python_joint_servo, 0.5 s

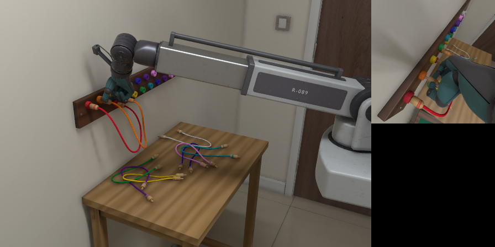R joints -19 101 233 -24 -86 116, 813 194 315, 40 33 -85, 7 -94 -33, 0, tips 17 36 106, 19 58 104, 7 33 70, -8 29 64, -17 31 56. Torso joints 703. Base. Camera 111 1177 784, 36 -84 -42, -92 -40 1
arm.servo_j([-0.337, 1.759, 0.233, -0.415, -1.493, 2.023])
arm.gripper.move(0.000)
arm.move_thumb(0.017, 0.036, 0.106)
arm.move_index(0.019, 0.058, 0.104)
arm.move_middle(0.007, 0.033, 0.070)
arm.move_ring(-0.008, 0.029, 0.064)
arm.move_little(-0.017, 0.031, 0.056)
torso.move(0.703)
base.move(0.000, 0.000, 0.000)

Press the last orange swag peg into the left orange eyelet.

arm.servo_j([-0.335, 1.758, 0.237, -0.414, -1.492, 2.021])
arm.move_thumb(0.022, 0.066, 0.077)
arm.move_index(0.026, 0.031, 0.076)
arm.move_middle(0.007, 0.032, 0.070)
arm.move_ring(-0.008, 0.029, 0.063)
arm.move_little(-0.016, 0.031, 0.056)
